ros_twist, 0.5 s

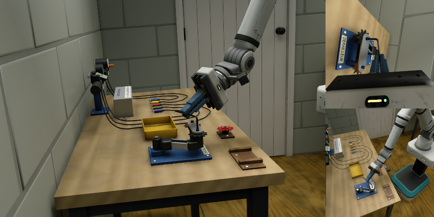R 725 22 112, 85 17 -50, 49 10 87, 3. Camera 1099 828 352, -35 -91 -25, -93 37 -7

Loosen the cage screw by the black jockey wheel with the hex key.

twist: {linear: {x: 0.013, y: 0.003, z: 0.000}, angular: {x: 0.00, y: -0.01, z: 0.26}}
gripper: {position: 0.000}
